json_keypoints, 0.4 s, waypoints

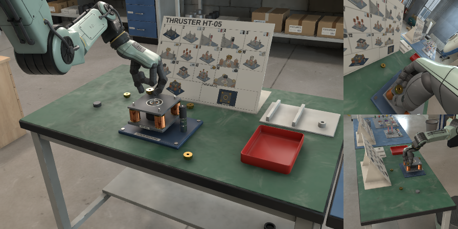R 577 209 109, -1 0 -100, 52 -86 0, 30, tips 20 31 149, 31 81 150, 9 80 150, -13 48 79. Base. Camera -84 -589 565, 61 64 -47, 71 -71 -5
{"arm": {"points": [578.1, 208.7, 229.2, 564.3, 229.9, 109.3, 590.1, 187.2, 109.1], "thumb": [19.5, 31.5, 148.9], "index": [30.7, 80.6, 149.8], "middle": [8.5, 80.4, 149.8], "ring": [-13.4, 48.2, 78.8]}, "base": [0.0, 0.0, 0.000]}

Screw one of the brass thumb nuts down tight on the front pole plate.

{"arm": {"points": [575.6, 206.7, 229.2, 552.5, 216.7, 109.3, 598.4, 198.0, 109.1], "thumb": [19.5, 31.6, 148.9], "index": [30.7, 80.2, 149.8], "middle": [8.5, 81.0, 149.9], "ring": [-13.4, 48.1, 79.4]}, "base": [-0.2, 0.0, 0.000]}
